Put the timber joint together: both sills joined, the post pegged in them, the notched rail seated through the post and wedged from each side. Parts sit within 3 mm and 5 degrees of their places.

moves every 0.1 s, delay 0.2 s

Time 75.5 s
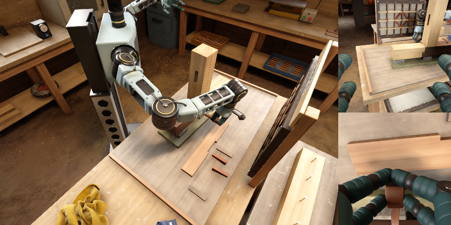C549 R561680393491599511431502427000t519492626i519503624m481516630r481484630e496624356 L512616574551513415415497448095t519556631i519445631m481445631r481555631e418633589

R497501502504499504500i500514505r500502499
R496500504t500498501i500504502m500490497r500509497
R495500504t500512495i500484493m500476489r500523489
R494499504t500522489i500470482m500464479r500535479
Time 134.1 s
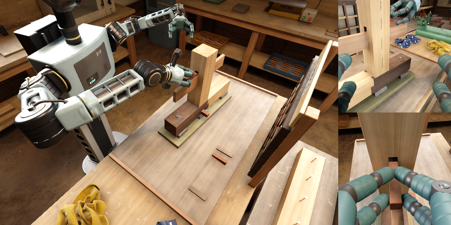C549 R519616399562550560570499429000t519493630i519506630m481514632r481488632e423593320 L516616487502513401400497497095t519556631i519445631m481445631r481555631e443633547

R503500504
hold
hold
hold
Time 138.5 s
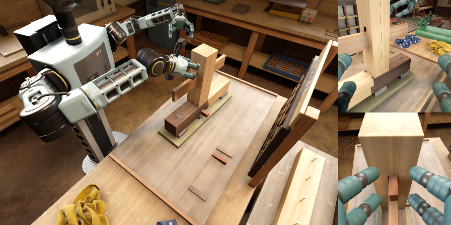C549 R520604400562550560570499428032t518476631i519524631m481524631r481476631e425589323 L516616487502513401400497497095t519556631i519445631m481445631r481555631e443633547

R497438499e503479515
R497440499e504480516
R497449500e504483515
R498461499e504487513
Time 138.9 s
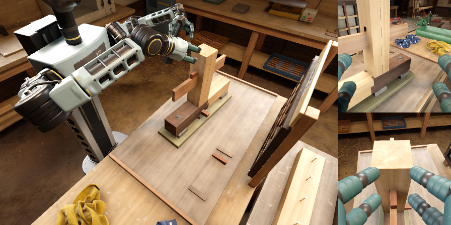C549 R520586400562550560570499429032t518476631i519524631m481524631r481476631e425583327 L516616487502513401400497497095t519556631i519445631m481445631r481555631e443633547

R498475500
R498486499
hold
hold
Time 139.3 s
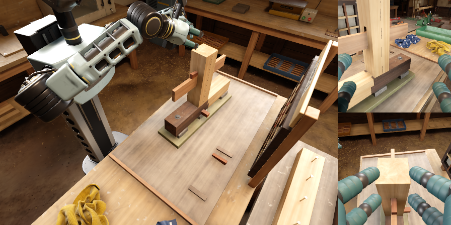C549 R520576400562550560570499429032t518476631i519524631m481524631r481476631e426580330 L516616487502513401400497497095t519556631i519445631m481445631r481555631e443633547

hold
hold
B500501502
B502504512
B504509529
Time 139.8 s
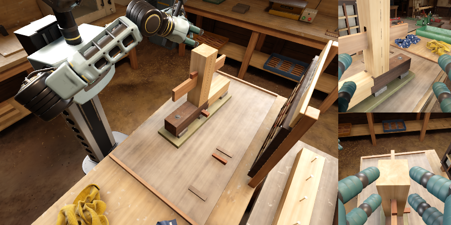C549 R520576400562550561570499429032t518476631i519524631m481524631r481476631e426579330 L516616487502513401400497497095t519556631i519445631m481445631r481555631e443633547

B505514546
B506518558
B507519562
B507518557
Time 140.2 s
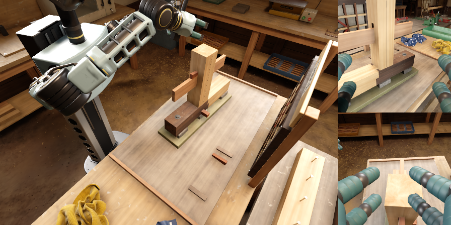C549 R527576419554550568578499438032t518476631i519524631m481524631r481476631e442579339 L513616505514513402401497485095t519556631i519445631m481445631r481555631e433633557

B505514545
B503509528
B502504514
B503504516
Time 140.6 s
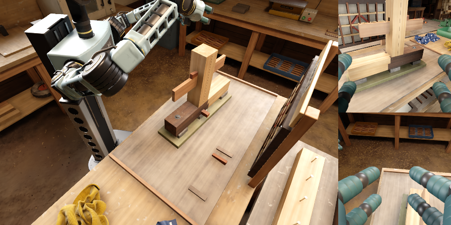C549 R532576444545550574586499449032t518476631i519524631m481524631r481476631e458579351 L507616527527513405404497472095t519556631i519445631m481445631r481555631e420633566

B506508531
B510513548
B512516559
B512517561
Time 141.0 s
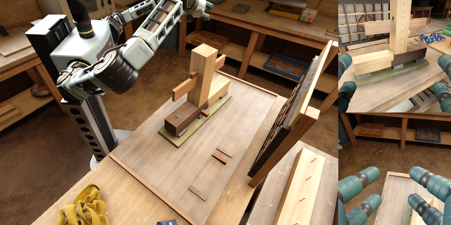C549 R534576456538549578590499456032t518476631i519524631m481524631r481476631e469579360 L501615537535514407407498464095t519556631i519445631m481445631r481555631e412633570

B510515555
B508511542
B504506525
hold
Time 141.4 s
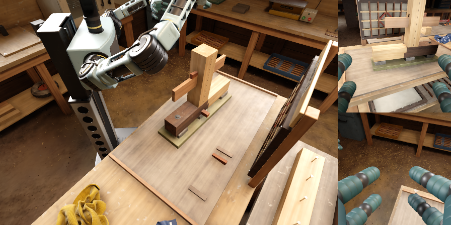C549 R535576485525550583596499471032t518476631i519524631m481524631r481476631e486579377 L491616560550513414414497450095t519556631i519445631m481445631r481555631e397633576

hold
hold
hold
hold
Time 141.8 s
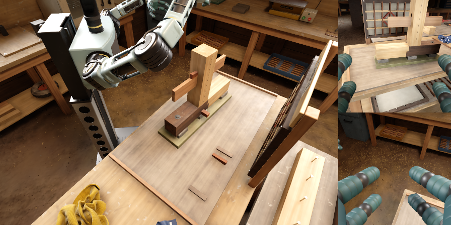C549 R535576486524550583596499473032t518476631i519524631m481524631r481476631e488579379 L489615560551513415414497448095t519556631i519445631m481445631r481555631e395633576

hold
hold
hold
hold
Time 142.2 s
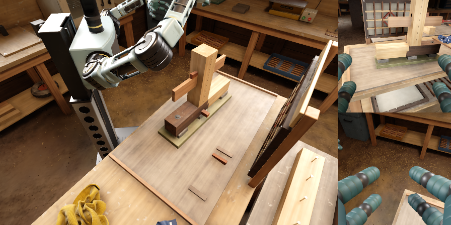C549 R535576487524550583596499473032t518476631i519524631m481524631r481476631e488579379 L489616561551513415414497448095t519556631i519445631m481445631r481555631e395633576

hold
hold
R503500496500501501500t500501500i500499500m500499500r500501500
R508500491500503503500
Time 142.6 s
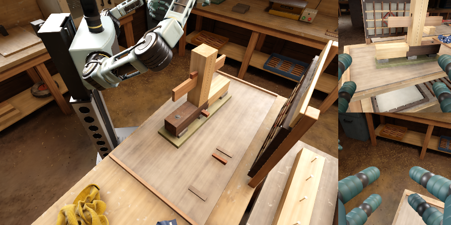C549 R535576487524550583596499473032t518476631i519524631m481524631r481476631e488579379 L489616561551513415414497448095t519556631i519445631m481445631r481555631e395633576

R519502483499507506500
R528505475498511509500
R538510467498515513500
R543515460497518515500
